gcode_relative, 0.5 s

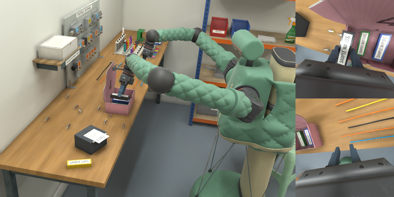R 696 -293 161, 27 17 -95, 0 -98 -17, 30. L 765 92 120, 24 33 -91, -10 -93 -36, 37. Base. Camera 460 1754 990, 8 -88 -46, -99 -12 6

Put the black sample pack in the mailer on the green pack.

T1 G91 G1 X0.2 Y0.7 Z0.1
T2 G91 G1 X11.5 Y-46.5 Z-20.6 A-0.1 B0.1 C3.1 S34.2
M100 (base) 0.0 0.1 0.1
